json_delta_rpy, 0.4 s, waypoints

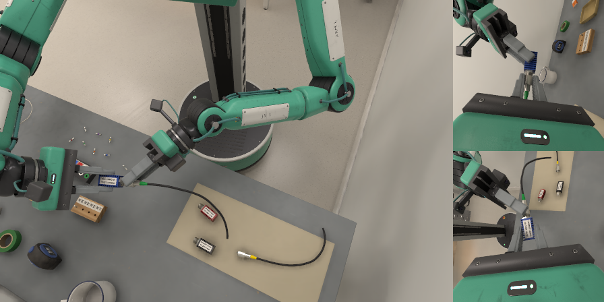R 670 -46 246, -31 53 -79, 95 10 -30, 24. L 656 4 240, 78 -61 -14, -20 -3 -98, 17. Base. Camera 769 273 766, -38 -15 -91, -22 97 -7

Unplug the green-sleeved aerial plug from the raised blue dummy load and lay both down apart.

{"right": {"position": {"x": -3.2, "y": -0.1, "z": 0.1}, "rotation": {"roll": 2.0, "pitch": -16.4, "yaw": 0.0}, "grip": 0.00}, "left": {"position": {"x": 0.7, "y": 0.5, "z": 1.6}, "rotation": {"roll": -3.5, "pitch": 23.4, "yaw": -0.6}, "grip": 0.00}, "base": {"forward": 0.1, "left": 0.0, "turn_left": 0.0}}
